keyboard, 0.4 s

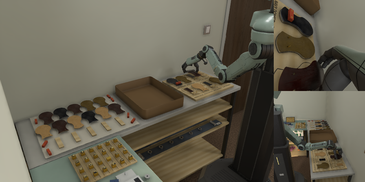R 461 808 1958, 10 92 38, -98 2 21, 85, tips 19 4 149, 31 109 150, 8 107 150, -13 49 78. Base. Camera 879, -1 45 89, 100 2 0

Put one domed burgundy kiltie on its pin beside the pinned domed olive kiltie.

> f12 x4
